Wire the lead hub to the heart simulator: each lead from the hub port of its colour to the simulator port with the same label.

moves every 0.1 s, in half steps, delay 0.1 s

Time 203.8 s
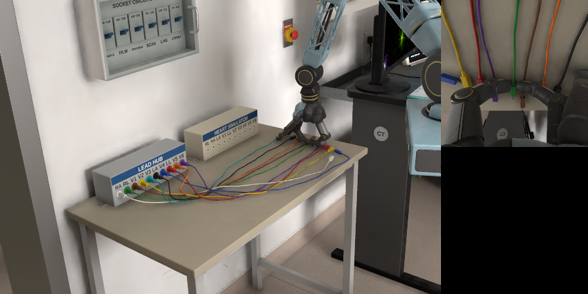C522 R570702719504600507426498568007t500482657i530622660m500512659r470620661e601527680

Ri500491507r500495504
Ri500491506r500497502
Rt500506497i500492506r500497502
Ri500492506m500491496
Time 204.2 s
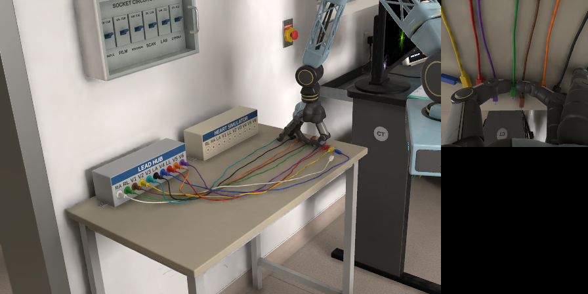C522 R570701719503600507426497568006t500483658i530615665m500512659r470611668e601527680

Ri500492505r500496503
Ri500493505m500492496r500497502
Rt500503499i500498501m500497498r500502499
R503502498t500499500i500507494m500503500r500507495
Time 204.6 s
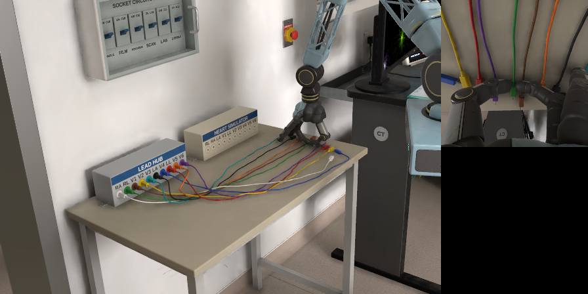C522 R569701719502600508426496568005t500483657i530614666m500512659r470610669e602527680

R502500499t500497500i500506495m500506500r500513490
R500496500i500506495m500506500r500512490
R500492500t500497500i500507494m500505500r500509492
R500482500m500503501r500505496
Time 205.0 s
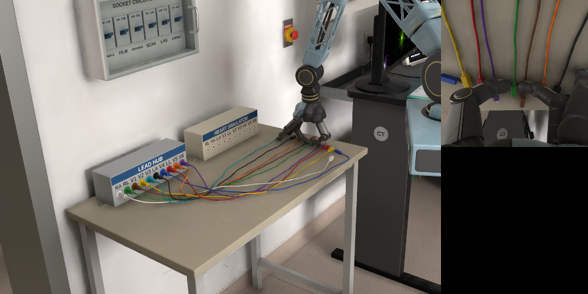C522 R570701719503600507426498568012t500481658i530620661m500516659r470619662e602527680

R502466499501500502500t500499500i500503497m500500501r500505496
R503452501i500501499
R507442503502500503500m500499500
R507444507
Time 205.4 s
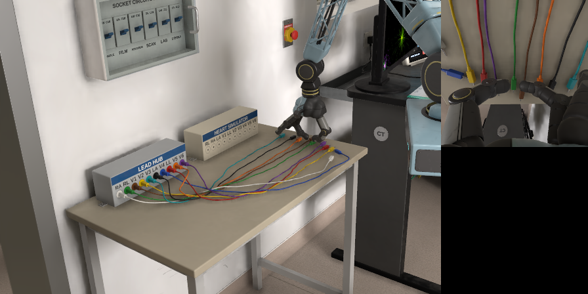C522 R570695719503600507426497568016t500479657i530624657m500519660r470624658e605523678

R504454507502500503500
R502470503
R501486502
hold
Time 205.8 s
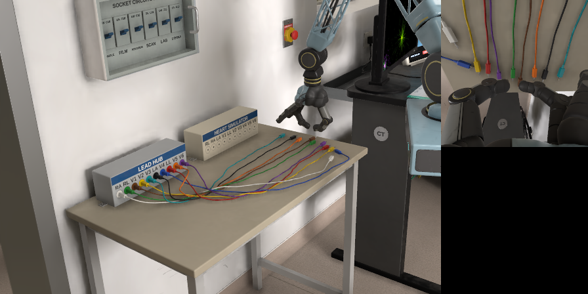C522 R571686720501600509426494567016t500479657i530625657m500518660r470623658e610516673

R500500500
hold
hold
hold
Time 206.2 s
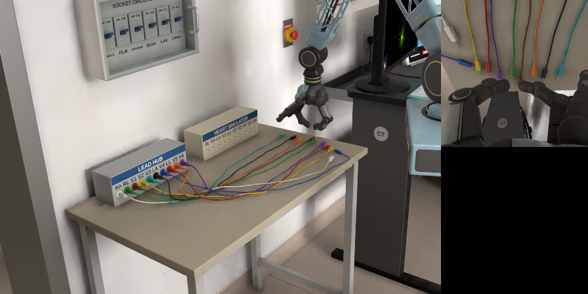C522 R571685720501600509426495567016t500479658i530625657m500518660r470623658e611516673

R496522498t500499500m500501500
R495542496m500502500
R494554494e474536525
R494550499t500499500
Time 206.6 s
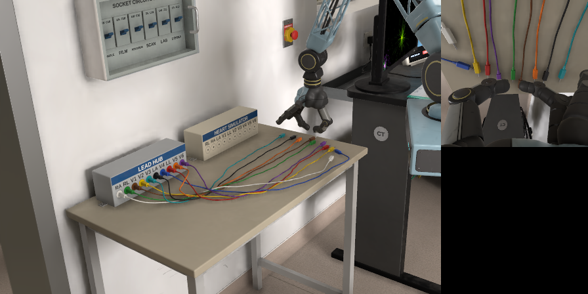C522 R570689720501600509426495568017t500479658i530625657m500519660r470623658e608518675

R498544497
R497538499500498500500
R500530500
R501522502
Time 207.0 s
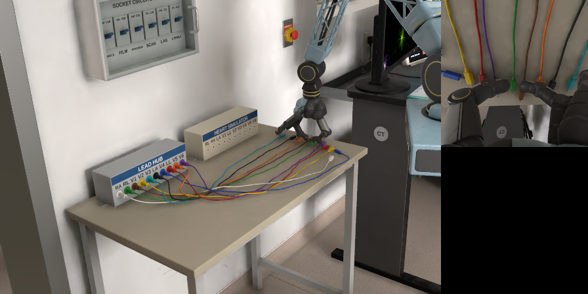C522 R570699719501600508426495567018t500478658i530625657m500520660r470623658e604525679

R504514502
R505506504
R507504503
R504504502t500499501
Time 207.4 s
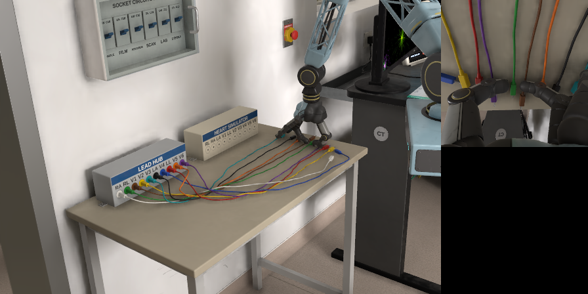C522 R570701720501600508426495567018t500478657i530625657m500520660r470623658e603527681

hold
Rt500503501m500497501
Rt500505501m500496501
Rm500495500
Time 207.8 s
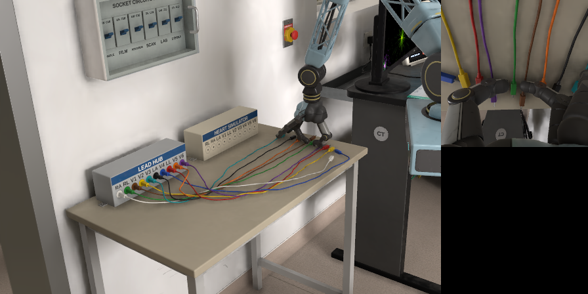C522 R570701720501600508426495567018t500478657i530625657m500520660r470623658e603527681

R503504501t500504500m500495500
Rt500504500m500495500
Rm500495500
Rt500500499m500499500
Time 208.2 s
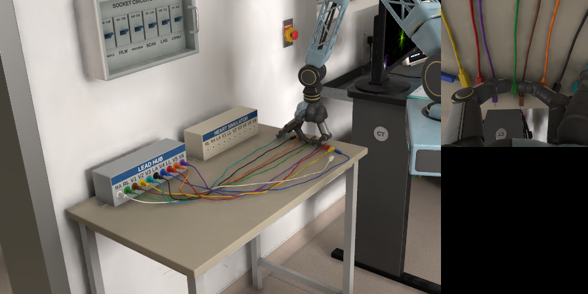C522 R571701720501600508426495567009t500483658i530625657m500515660r470623658e603527681

Rt500502498i500497503m500495498r500499500
Rt500505497i500493506m500491496r500495504
Rt500506497i500493506m500490495r500492507
Ri500492506m500491496r500493506
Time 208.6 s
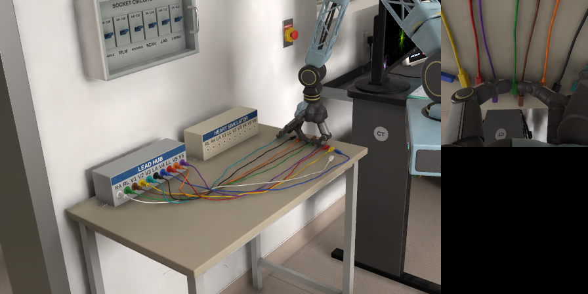C522 R571702720501600508426495567006t500483657i530621660m500513659r470617663e603527681

Ri500492506r500494504
Ri500492506r500495504
Ri500492505r500497502
Ri500492505
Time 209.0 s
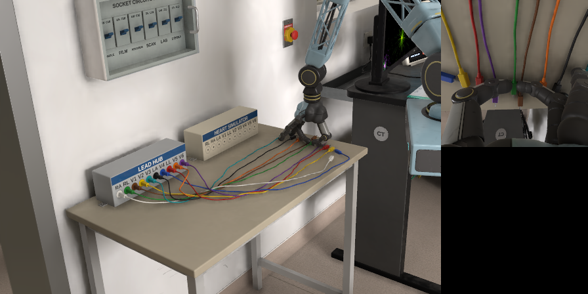C522 R571702720501600509426495567006t500484657i530613666m500513659r470609670e603527681

R502502499t500507497i500492505m500489495
R502494499t500511494i500492505m500483490
R502486499t500513493i500492505m500480488r500499501
R498472497i500492505m500479488r500498501
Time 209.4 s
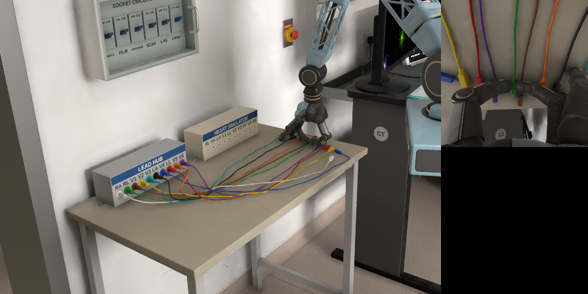C522 R571701720500600509426494567005t500484657i530610668m500513659r470609670e603527680

R488462493499496498500t500510494i500492505m500484491
R471454486501484502500t500506497i500492504m500489495r500497502
R454454478501470504500i500495503m500491495r500496502
R432460467500456507500i500498501m500489495
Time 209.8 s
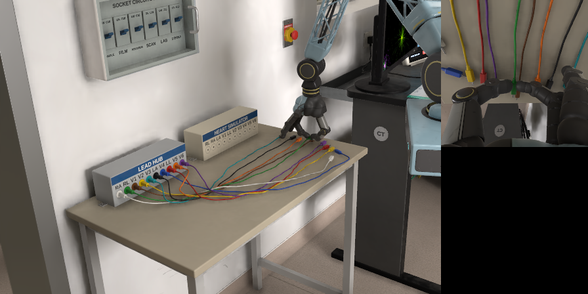C522 R568694719500600509423494564005t500484657i530600675m500512659r470606671e606522677

R417468459498448508500t500508496i500498500m500487493r500499500
R407478454498442508500t500509495i500500499m500485491r500498501
R404486454498440508500t500511494i500499500m500483490r500497502
R401492453499438510500t500512493i500499501m500481488r500496502
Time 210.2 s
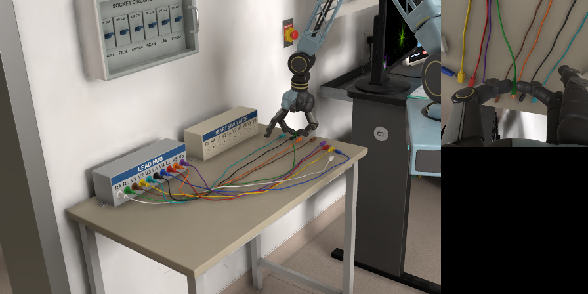C522 R550687710491599507405490529005t500484657i530596675m500512659r470603673e609520677

R399496454499438510500t500513492i500498501m500479487e510534537
R399500454498438511500r500499500e509544542
R399504457498438511500t500514492r500499500e502554547
R397508458498440511500m500479487r500498501e496560548
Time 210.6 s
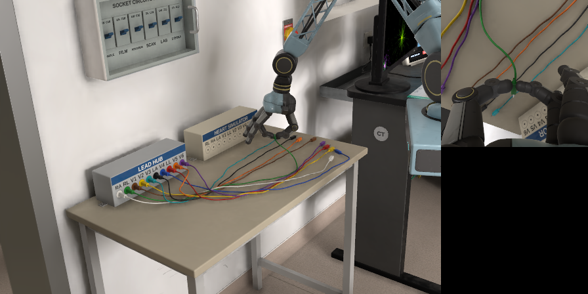C522 R532687702484599501402485491004t500484657i530595676m500512659r470599675e609525682

R397508461501440512500e492570549
R394510465499440513500r500497501e486580551
R395512469498440511500e480588549
R401516478499444510500e475592546
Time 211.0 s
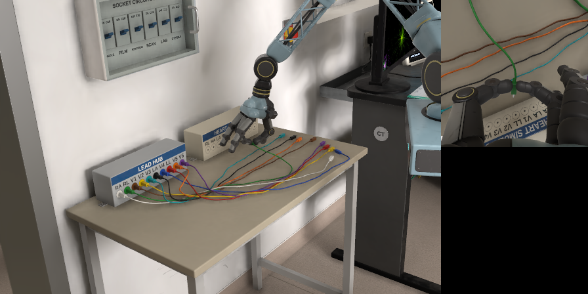C522 R509688693478597491418477447004t500485658i530594676m500512659r470596676e606543694

R410520484499448510500
R423518494500460507500
R436516502499474506500
R453516510501488504500
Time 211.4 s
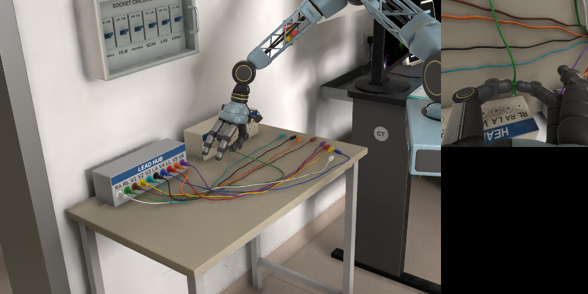C522 R493692691478596484439473425004t500485658i530594676m500512659r470595676e601557699

R469514511
R482506512501500502500t500510494i500499500m500483490r500498501
R490502507t500507496i500497501m500488494r500496502
Rt500506497i500498501m500490495r500497501
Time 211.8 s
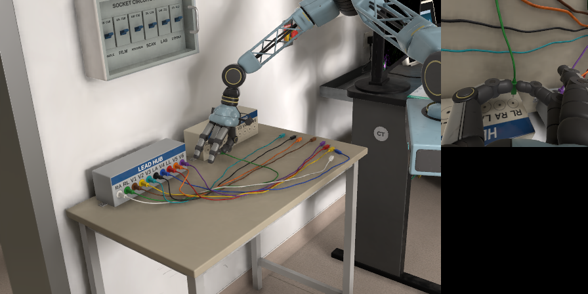C522 R485694693478596482444473422004t500485658i530594677m500512659r470595676e597564700

R498500501i500501500r500499500
Rr500501499
hold
hold
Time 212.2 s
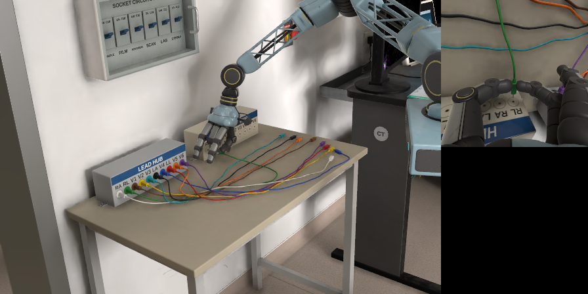C522 R485694693477596483444473422005t500484658i530594677m500513660r470593677e597564700

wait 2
R497498502500498500500
R493498504500496500500
R492500506
R493500507
